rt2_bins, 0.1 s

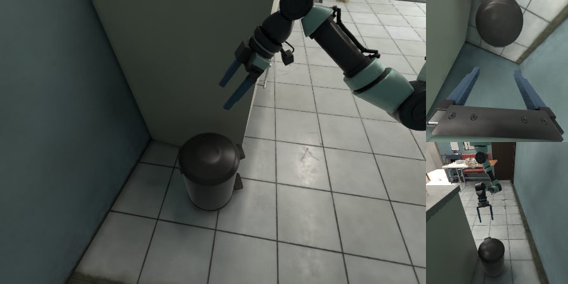R 485 101 684, 47 20 -86, -39 92 0, 80. Camera 400 503 1041, 17 -55 -82, -96 -29 0

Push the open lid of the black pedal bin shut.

1 128 128 128 128 128 128 0
